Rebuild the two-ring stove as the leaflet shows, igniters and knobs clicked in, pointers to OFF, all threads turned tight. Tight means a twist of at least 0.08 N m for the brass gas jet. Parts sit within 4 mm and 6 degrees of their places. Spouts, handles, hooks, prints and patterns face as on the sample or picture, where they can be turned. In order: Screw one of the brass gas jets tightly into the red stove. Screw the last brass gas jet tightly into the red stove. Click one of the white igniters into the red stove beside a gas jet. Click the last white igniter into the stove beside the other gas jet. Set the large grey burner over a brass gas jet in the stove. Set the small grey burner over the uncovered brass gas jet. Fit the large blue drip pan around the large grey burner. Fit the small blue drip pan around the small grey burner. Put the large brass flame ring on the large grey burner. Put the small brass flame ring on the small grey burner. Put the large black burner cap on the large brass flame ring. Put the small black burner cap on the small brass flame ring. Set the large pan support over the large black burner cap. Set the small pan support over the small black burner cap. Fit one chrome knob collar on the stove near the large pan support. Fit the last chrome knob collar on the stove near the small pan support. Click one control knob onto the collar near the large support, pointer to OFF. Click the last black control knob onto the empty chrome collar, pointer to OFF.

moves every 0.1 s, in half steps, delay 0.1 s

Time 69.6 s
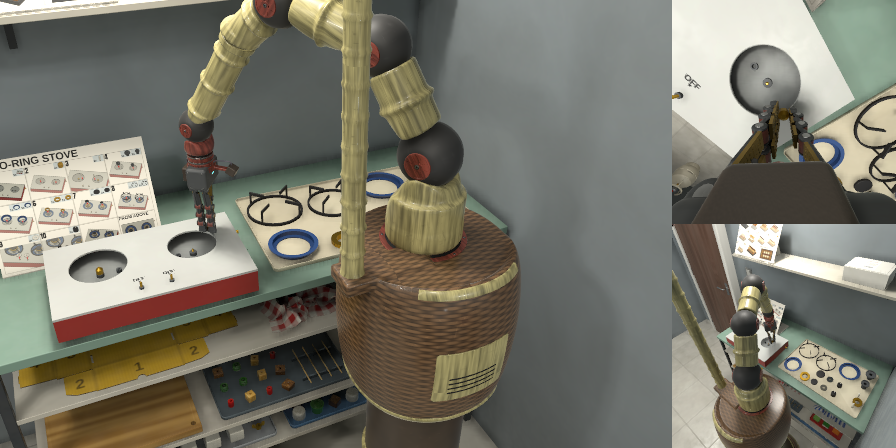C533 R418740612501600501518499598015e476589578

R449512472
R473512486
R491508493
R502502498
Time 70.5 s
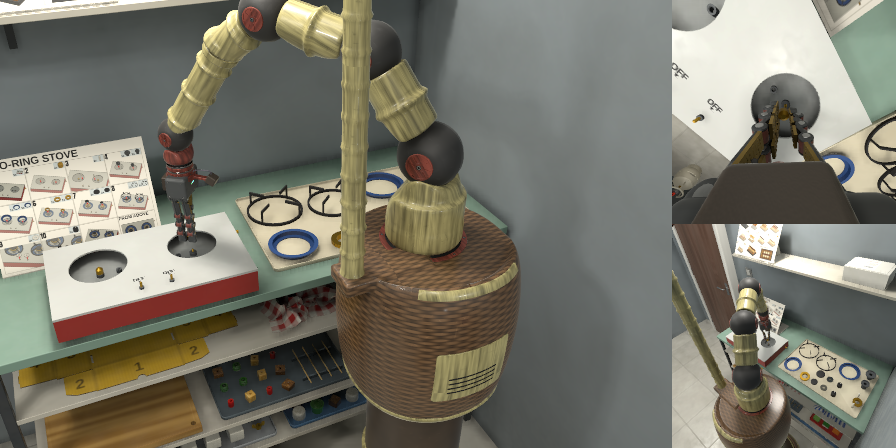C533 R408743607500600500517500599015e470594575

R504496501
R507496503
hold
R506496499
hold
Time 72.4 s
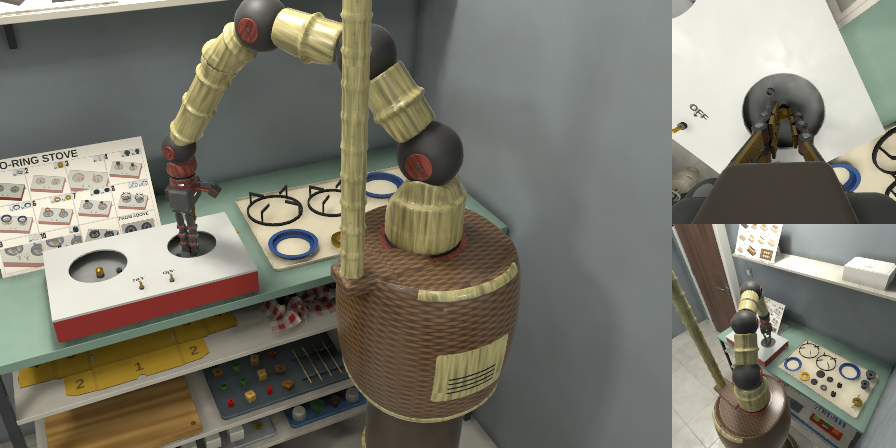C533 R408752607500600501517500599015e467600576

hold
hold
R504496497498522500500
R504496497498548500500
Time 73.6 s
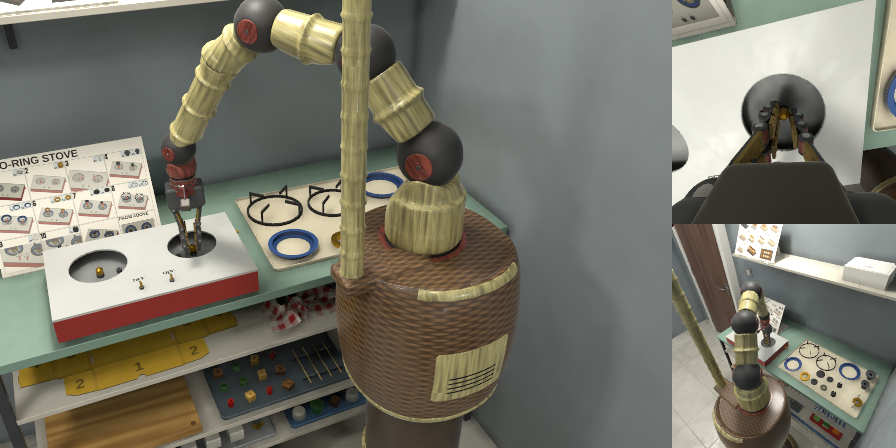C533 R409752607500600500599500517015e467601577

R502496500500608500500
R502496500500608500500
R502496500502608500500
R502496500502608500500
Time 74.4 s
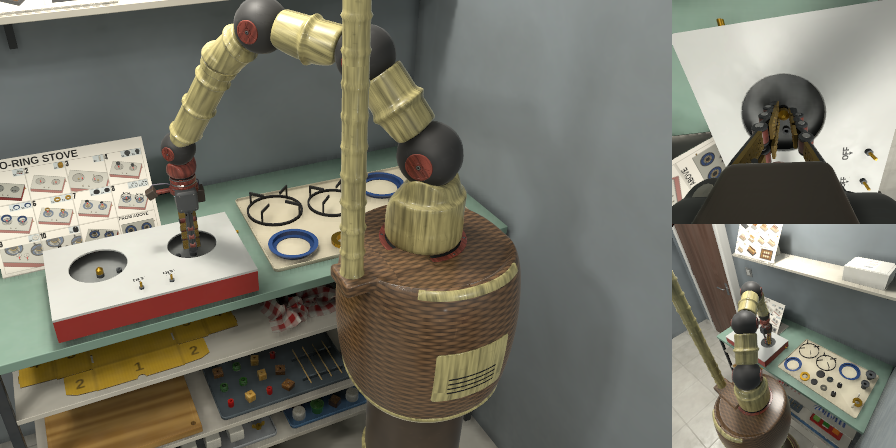C533 R408752607500600500533500405015e467601577

R504496499502554500500
R504496499502538500510
R504496499502520500500
hold
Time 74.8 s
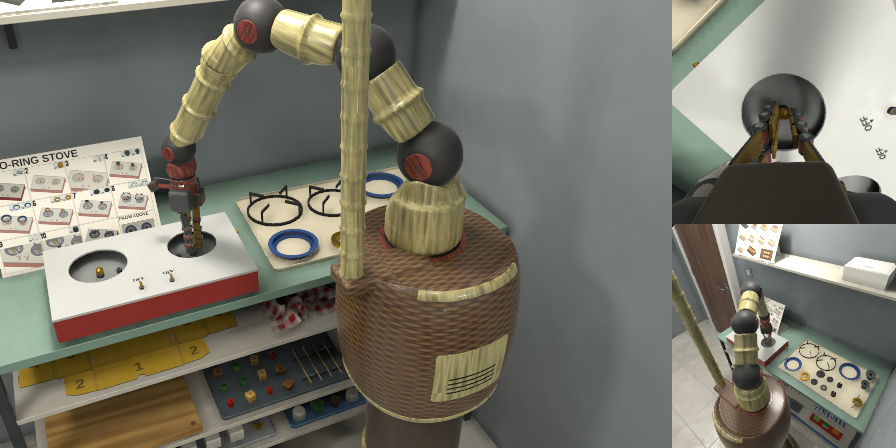C533 R408752607500600500482500402015e467601577

hold
hold
hold
R502496498500496500500
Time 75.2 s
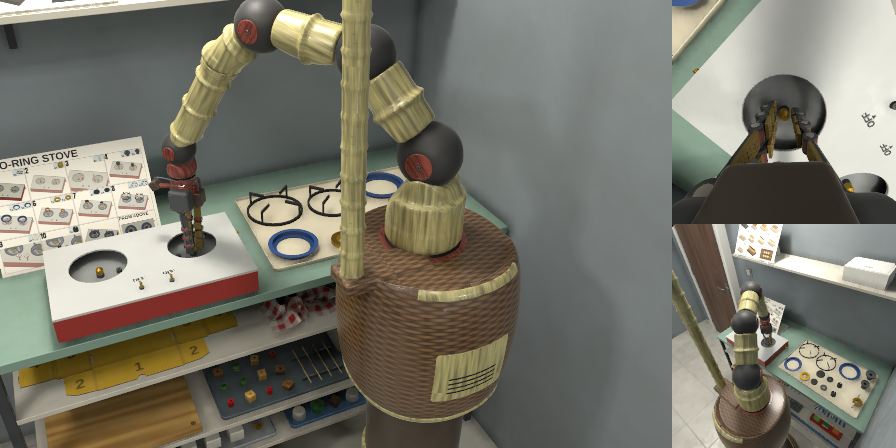C533 R409752607500600500479500402023e467601577

R502496500500476500500
R502496500500450500500
R502496500500422500500
R504496497498402500500
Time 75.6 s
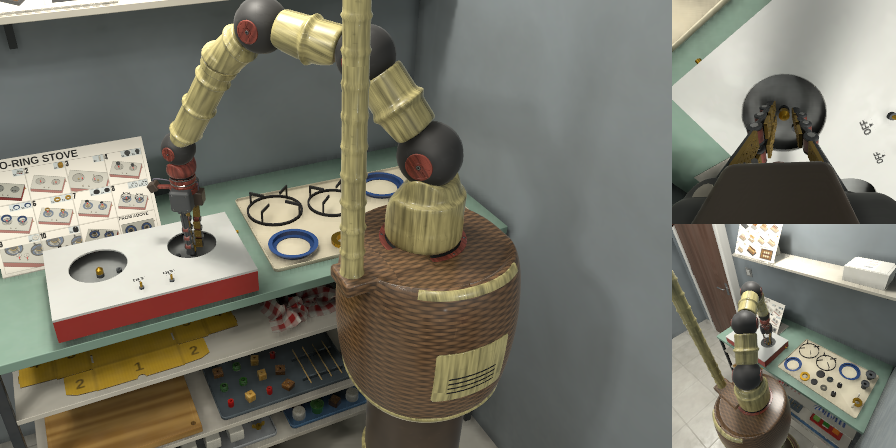C533 R409752607500600500495500400025e467601577

R504496499498392502500
R504496499500390502500
R502496500500390500500
R502496498500388500500
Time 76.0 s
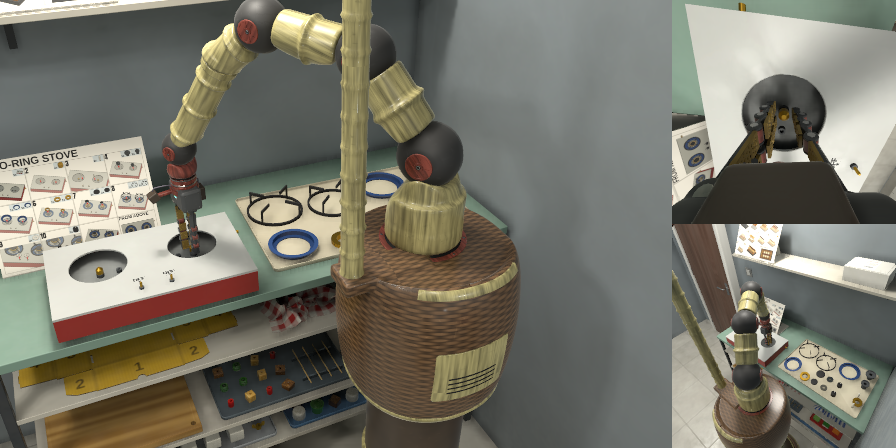C533 R409752607500600500561500421025e467601577

R502496500498388500500
R504496499498388500500
R504496499500390500500
R504496497500390500500
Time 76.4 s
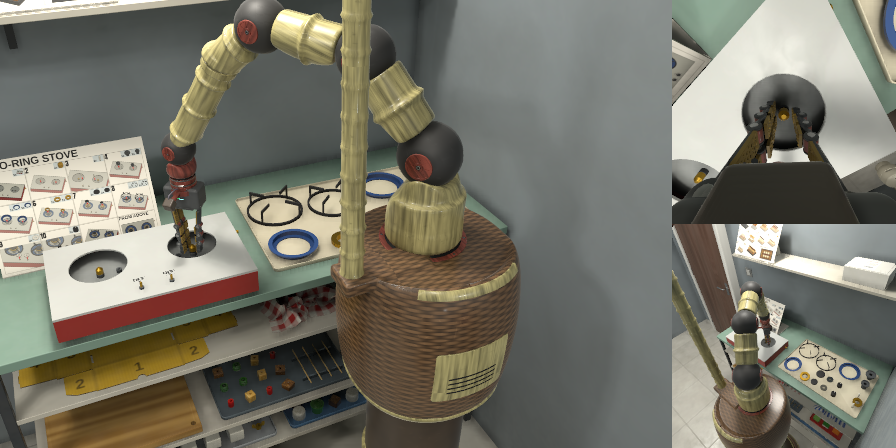C533 R408752607500600500599500487025e467601577

R502496498500390500500
R502496500498388500500
R502496500498388500500
R504496499500390502500
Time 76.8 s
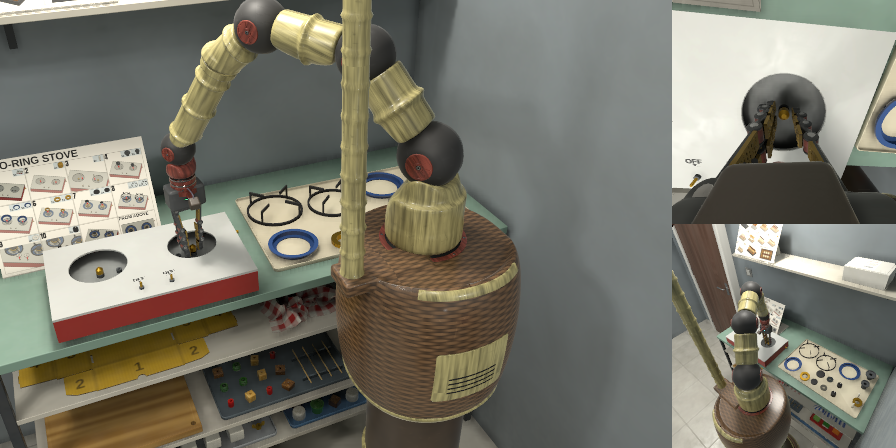C533 R408752607501600500580500560025e467601577

R504496499500390502500
R504496497500388500500
R502496500500388500500
R502496500500390500500
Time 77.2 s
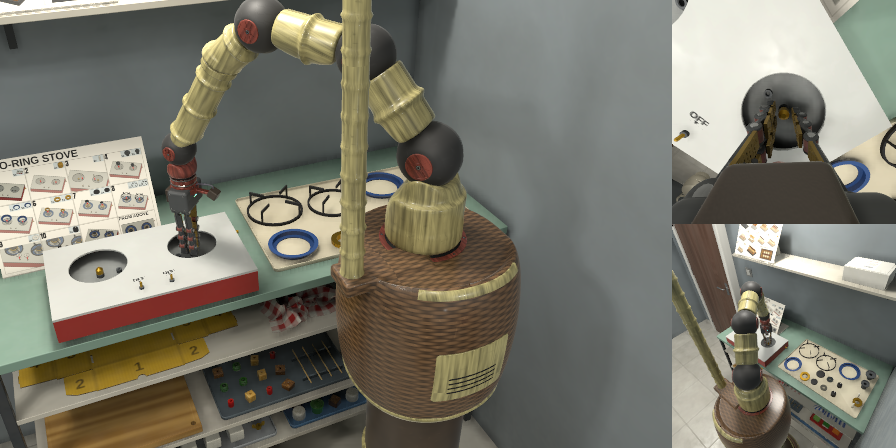C533 R409752607500600500516500599025e467601577

R502496500498390500500
R504496497498388500500
R504496499500388500500
R504496499500390502500
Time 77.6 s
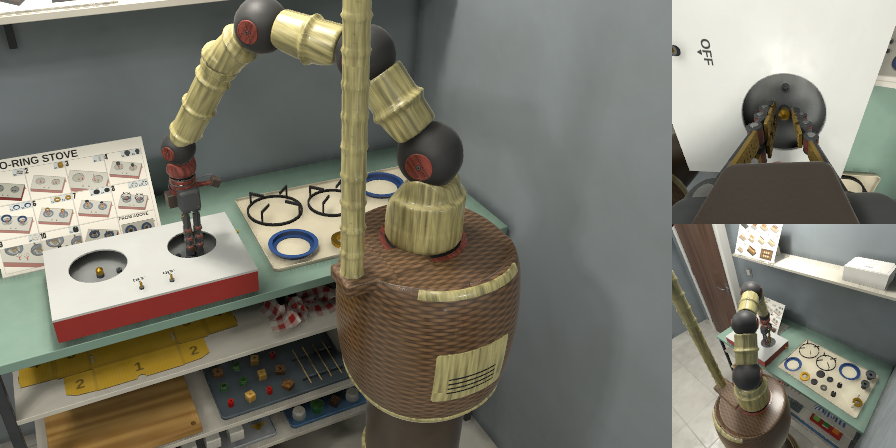C533 R408752607500600500442501582025e467601577

R502496498500390502500
R502496498500390500500
R502496500500388500500
R502496500498392500500
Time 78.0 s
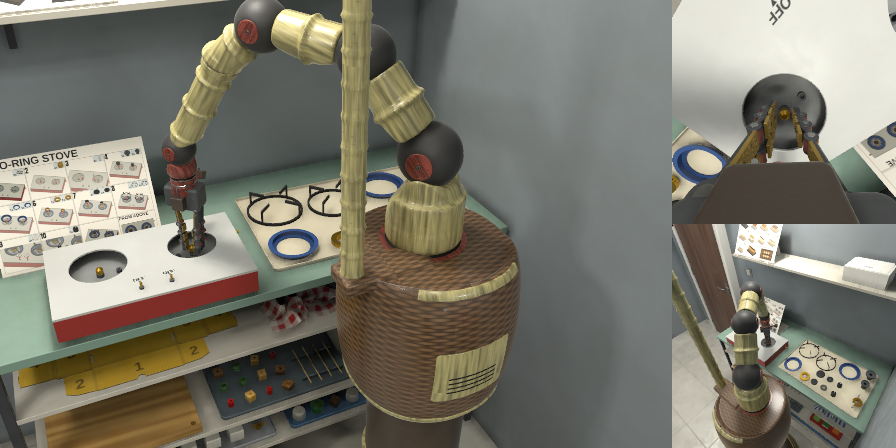C533 R409752607500600500402500518025e467601576

R504498499498404500500
R504496499500422500500
R504496499500444502500
R502494498500464502500
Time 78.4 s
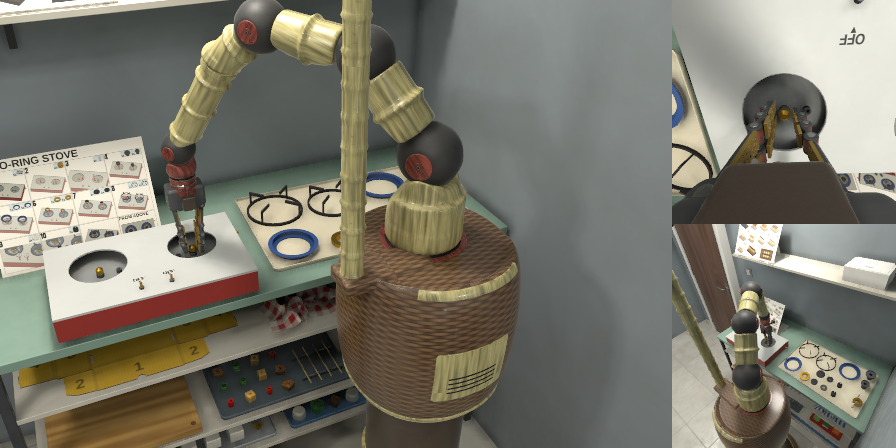C533 R409753607501600500412500453025e467601577

R504496497500482500500
hold
R502498500500498500500
R502496500
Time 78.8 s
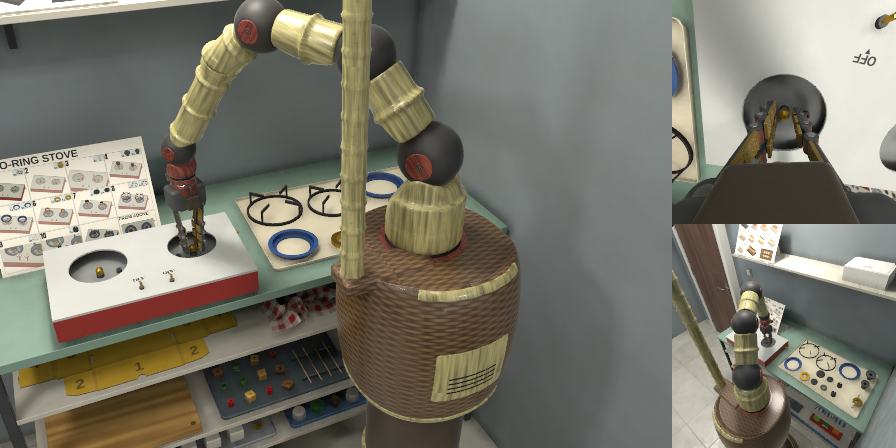C533 R409752607500600500421500439025e467601577

hold
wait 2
R502496500500500500483
hold
hold
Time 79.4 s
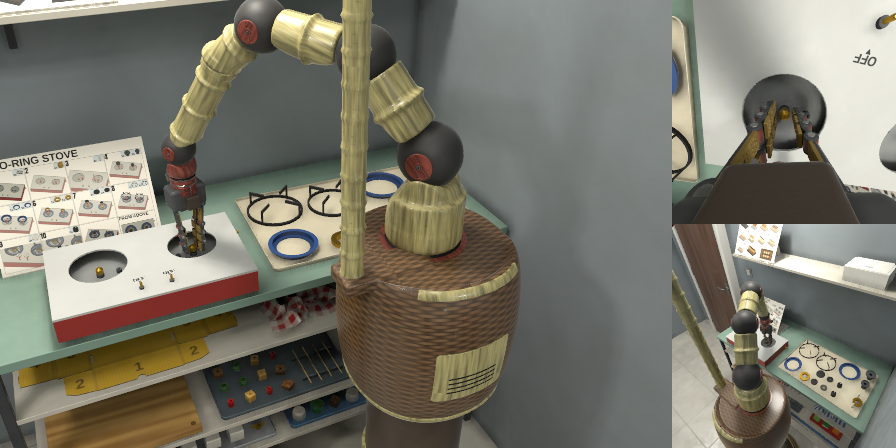C533 R409752607500600500421500439025e467601577

hold
R504496497
hold
hold
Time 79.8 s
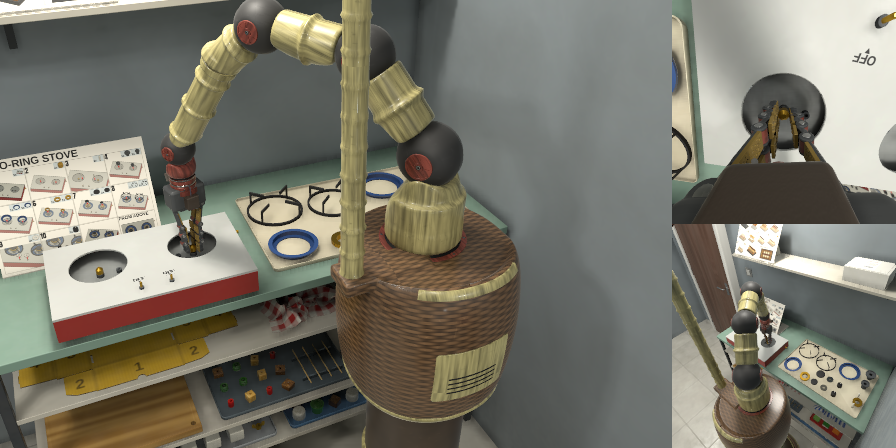C533 R408752607500600500421500438016e467601577

hold
hold
hold
R506496499500504500500
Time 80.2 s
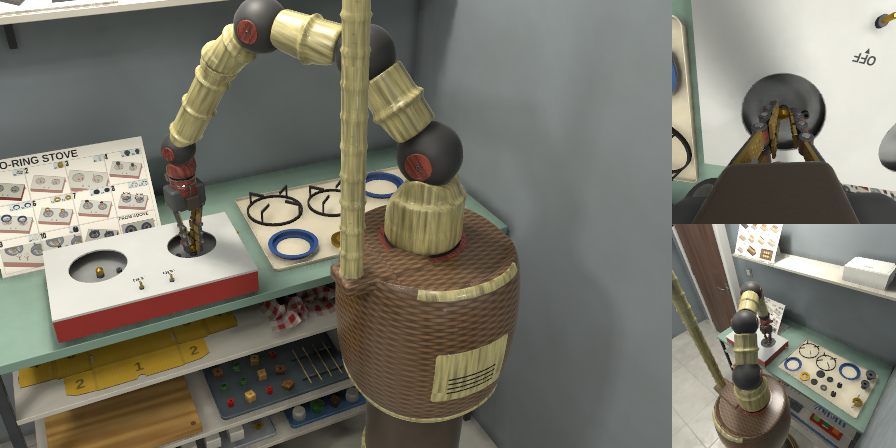C533 R408752607500600500421500439015e467601577

R506496499500524500500
R506496499500550500500
R506496499500578500500
R506496499502600498500
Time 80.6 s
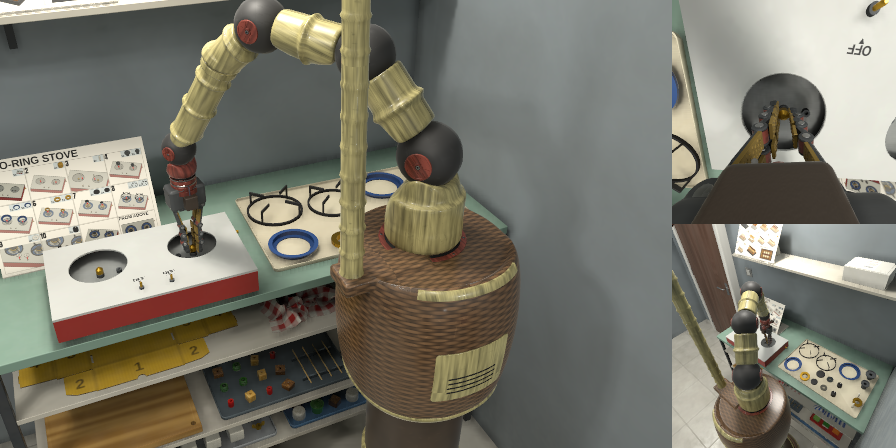C533 R408752607500600500412500452015e467601577

R506496499502610498500
R506496499500612498500
R506496497500612500500
R506496497500612498500
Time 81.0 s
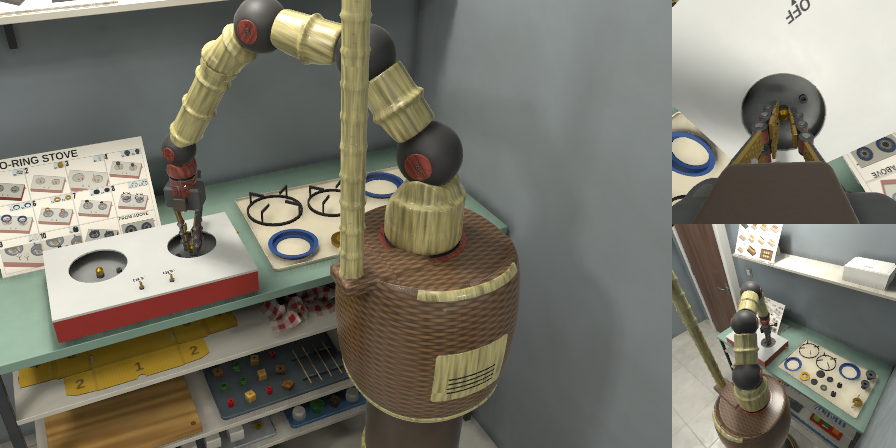C533 R408752607500600500402500521015e467601577

R504496497500612498500
R504496497500614498500
R504496497500612500500
R504496497500612500500
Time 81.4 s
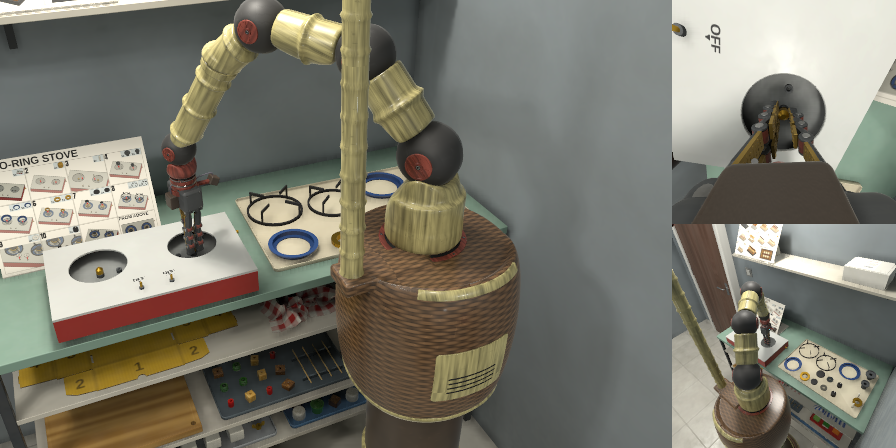C533 R408752608500600500446500584015e467601577

R504496497500612500500
R504496497500612500500
R504496497500612500500
R504496497500612500500
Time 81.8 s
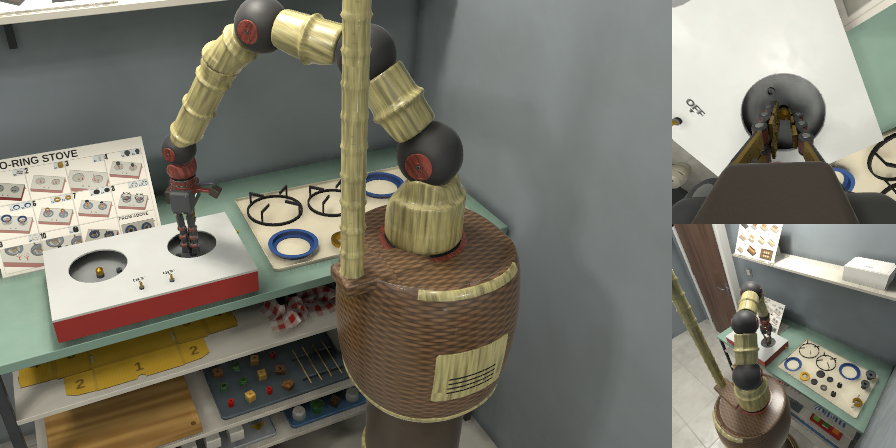C533 R408753607500600501511499599015e467601576

R504496497500612500500
R504496497500610500500
R502496498500610500500
R502496500500612500500
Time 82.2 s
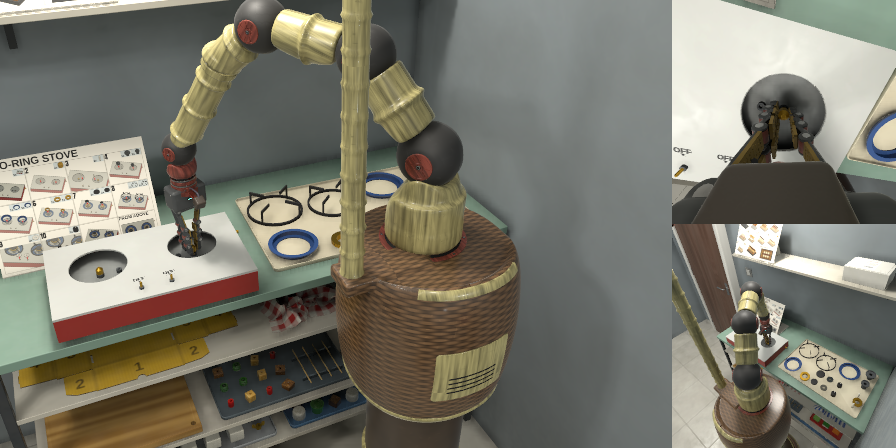C533 R409753607500600500583500556015e467601576

R502496500500612500500
R502496500500612500500
R502496500500612500500
R502496500500612500500
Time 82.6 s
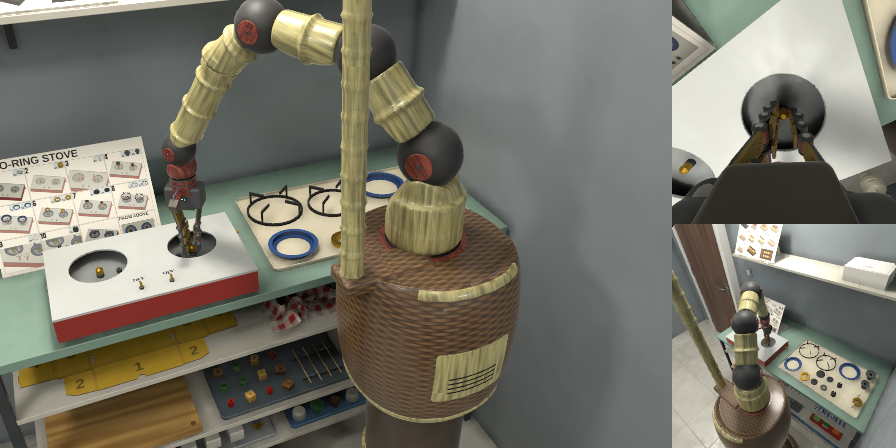C533 R409753607500600500598500482015e467601577

R502496500502610500500
R504496499502610500500
R504496499502612500500
R504496499500610500500
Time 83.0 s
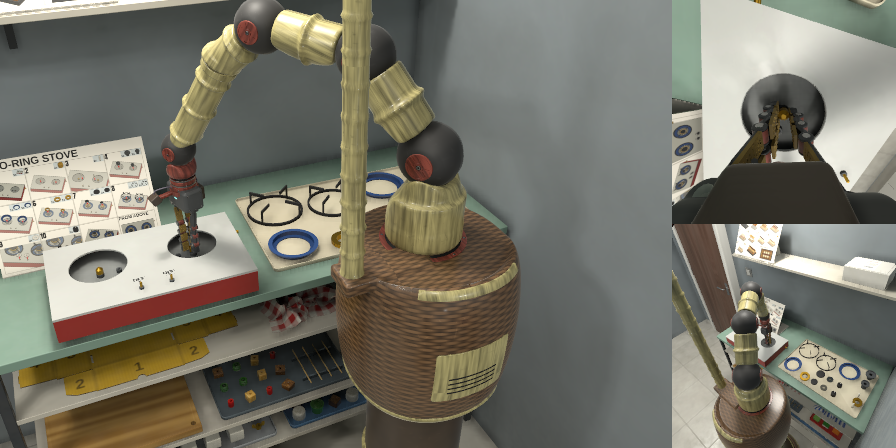C533 R408753607500600500558500418015e467601577

R504496499500596500500
R504496499502578500500
R504496499502556500500
R504496499502538500510
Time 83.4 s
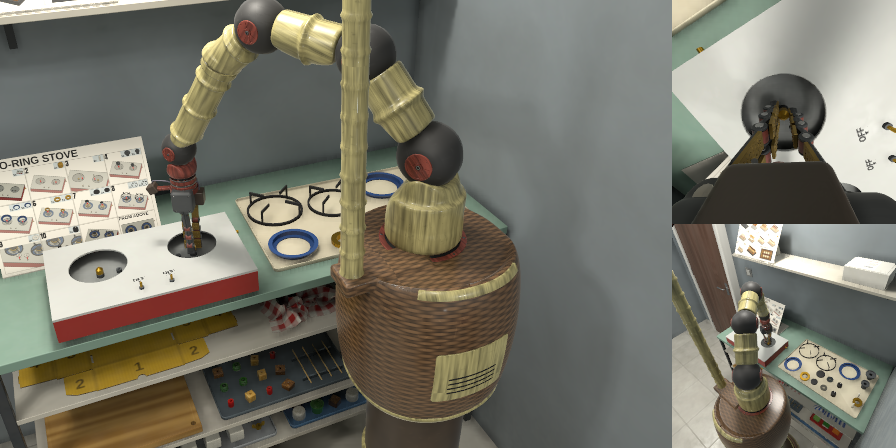C533 R408753607500600500494500400015e467601577

hold
R504496499500506500500
hold
hold
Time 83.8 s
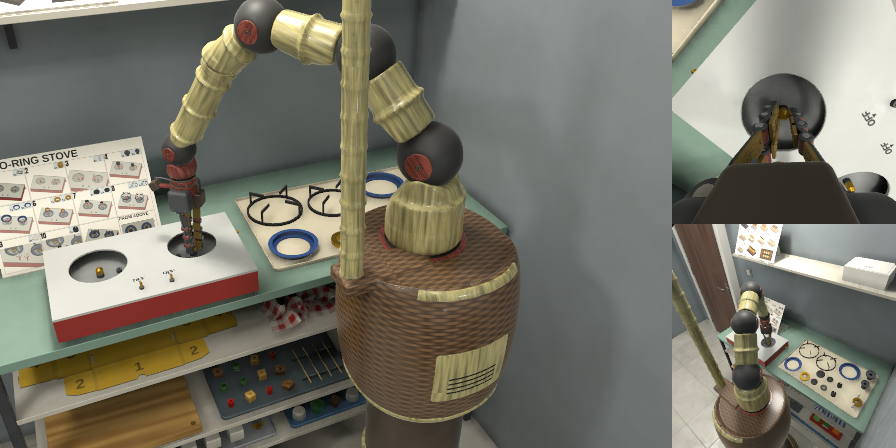C533 R408753607500600500477500403015e467601577

hold
R502496498502496500500
R502496498502476500500
R504496499500450500500
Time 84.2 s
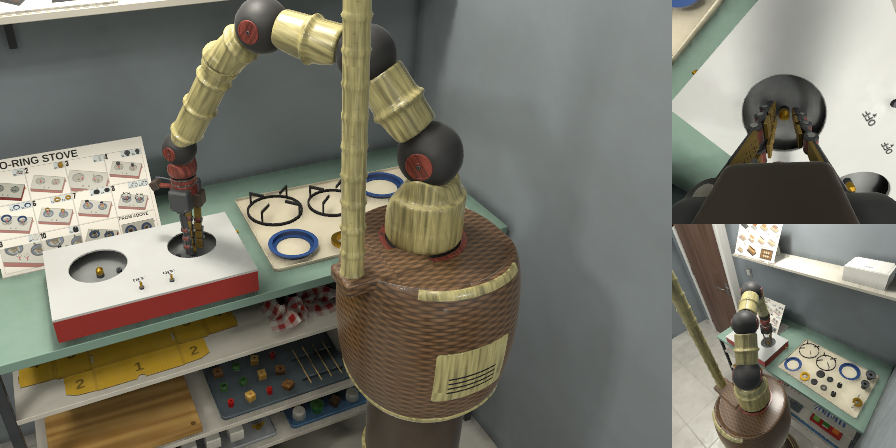C533 R409753607500600500477500403025e467601577

R504496499500422500500
R504496499500402500500
R502496498500392500500
R502496500498390500500
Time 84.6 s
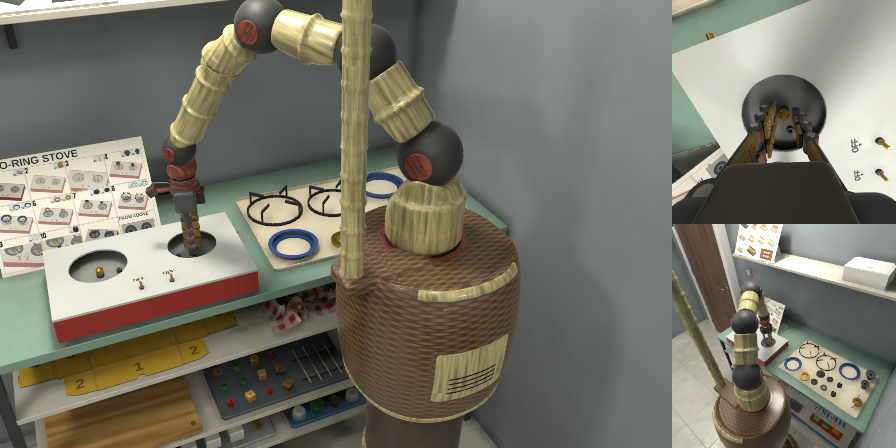C533 R409753607500600500516500401025e467601576

R502496500498390500500
R504496499500390500500
R504496499500388500500
R504496497500388500500
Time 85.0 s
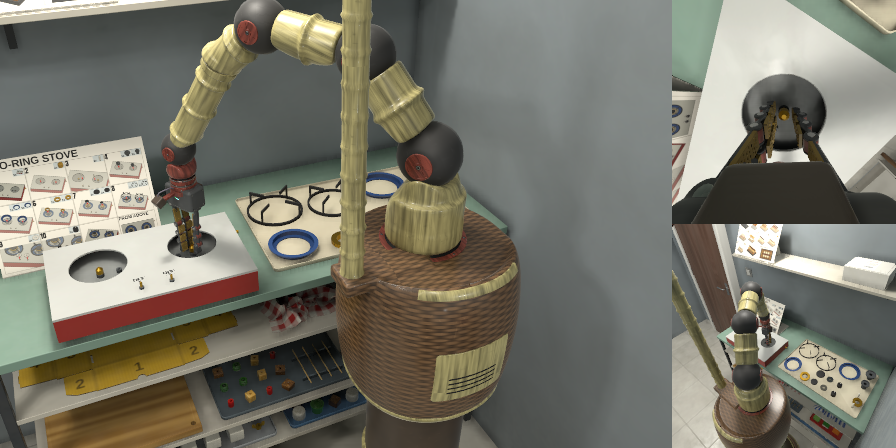C533 R408753607500600500586500448025e467601577

R502496500498390500500
R502496500498390500500
R502496500500390500500
R504496497500388502500
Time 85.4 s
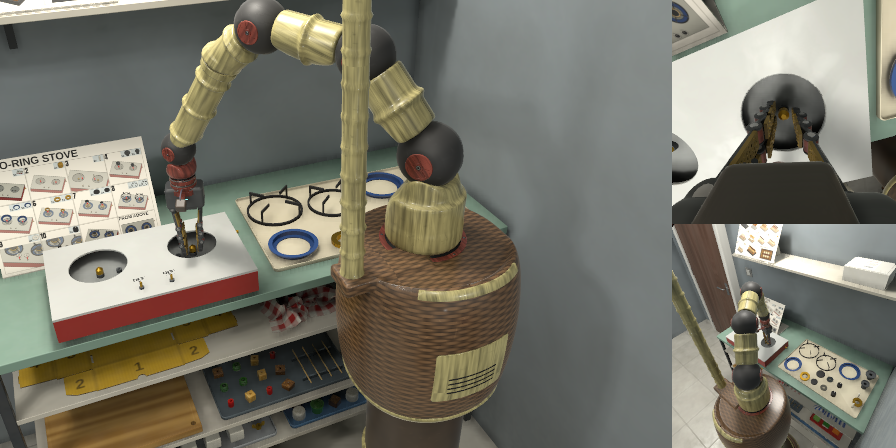C533 R409753607500600500599500513025e467601577

R504496497500388500500
R504496499500390500500
R502496500498390500500
R502496500498390500500
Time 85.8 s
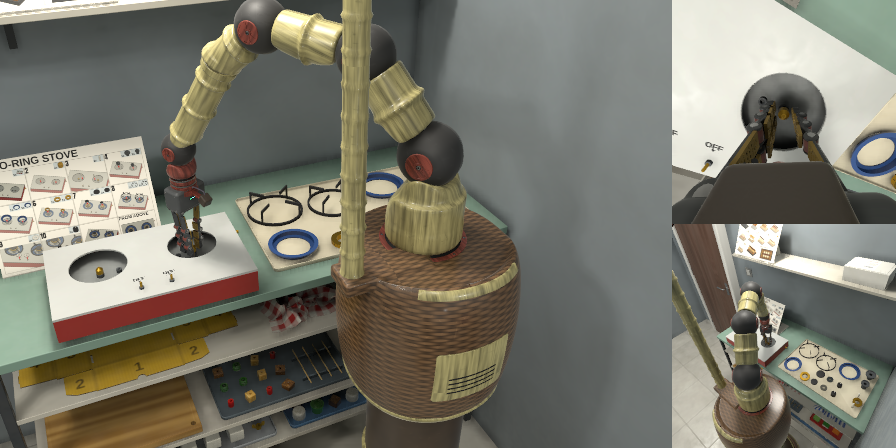C533 R409753607500600500562499579025e467601576

R502496500500388500500
R504496499500388502500
R504496497500390500500
R504496497500390500500
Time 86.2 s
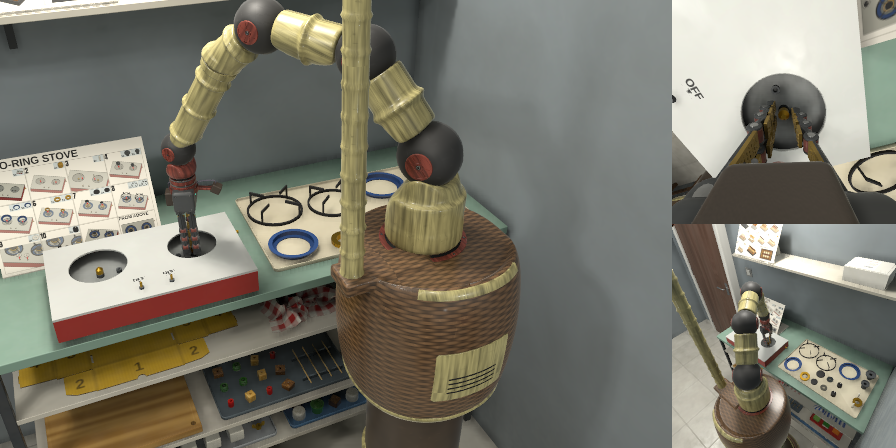C533 R408753607500600500489500599025e467601577

R502496498500388500500
R502496500498388500500
R502496500498390500500
R502496500500390502500
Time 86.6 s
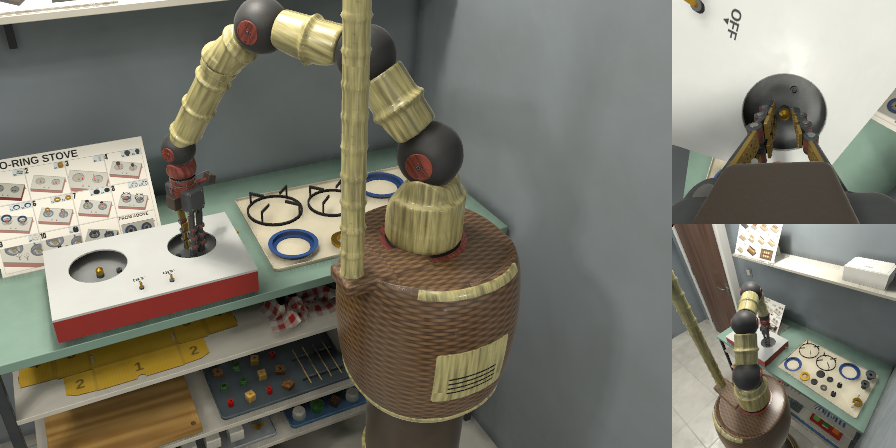C533 R409753607500600500417500556025e467601577

R504496499500390502500
R504496497500392500500
R504496497500404500500
R502496500500422500500
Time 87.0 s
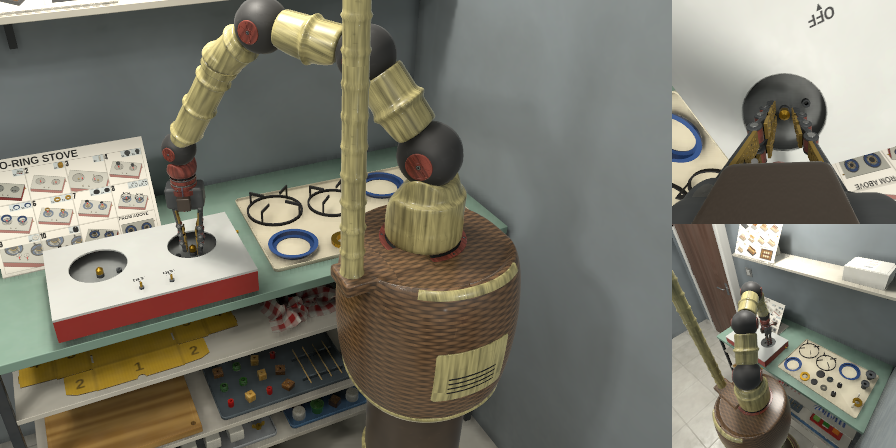C533 R409753607500600500401500483025e467601577

R502496500500444500500
R504496499500464500500
R504496499500482500500
R504496499
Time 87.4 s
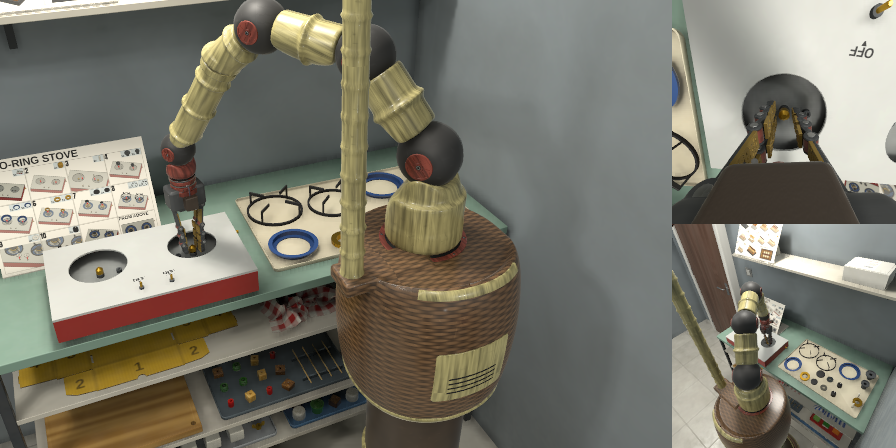C533 R408753607500600500418501443025e467601576

hold
hold
R502496498500500502483
hold
hold
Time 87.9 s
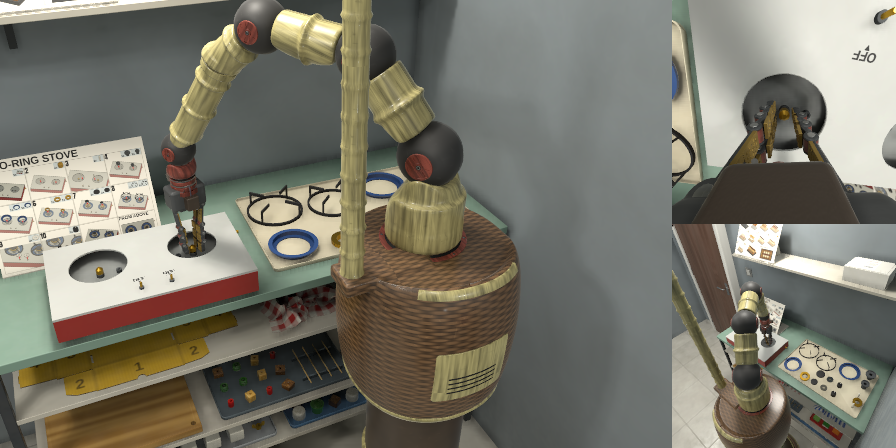C533 R408753607500600501419500441025e467601576

hold
hold
hold
hold
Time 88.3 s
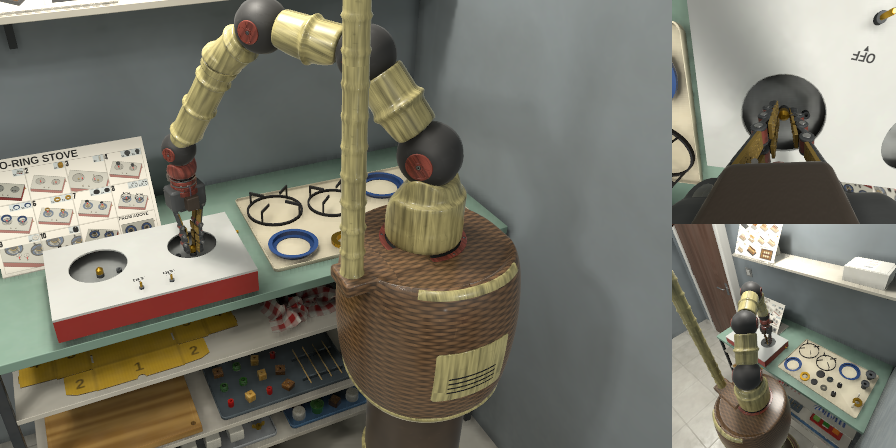C533 R408753607500600501419500441016e467601576

hold
hold
hold
R504496499500512500500
